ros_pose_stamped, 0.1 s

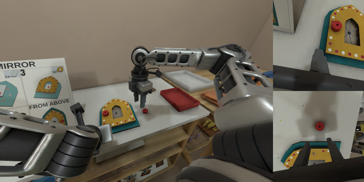R 377 -266 71, 0 0 -100, -100 9 0, 43. L 372 -62 23, 64 -21 -74, -31 -95 0, 0. Base. Head -37 32. Camera 112 -53 343, 68 -51 -53, -60 -80 0
right_pose: {position: {x: 0.3767, y: -0.2664, z: 0.0710}, orientation: {x: -0.674, y: 0.739, z: -0.001, w: 0.000}}
right_gripper: {position: 0.0426}
left_pose: {position: {x: 0.3715, y: -0.0616, z: 0.0231}, orientation: {x: 0.922, y: -0.144, z: 0.355, w: 0.057}}
left_gripper: {position: 0.0000}
base: {forward: 0.0000, left: 0.0000, turn_left: 0.000}
head: {pan: -0.637, tilt: 0.553}

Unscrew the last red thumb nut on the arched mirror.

right_pose: {position: {x: 0.3862, y: -0.2449, z: 0.0710}, orientation: {x: -0.494, y: 0.869, z: -0.001, w: 0.000}}
left_pose: {position: {x: 0.3711, y: -0.0613, z: 0.0203}, orientation: {x: 0.923, y: -0.144, z: 0.352, w: 0.056}}
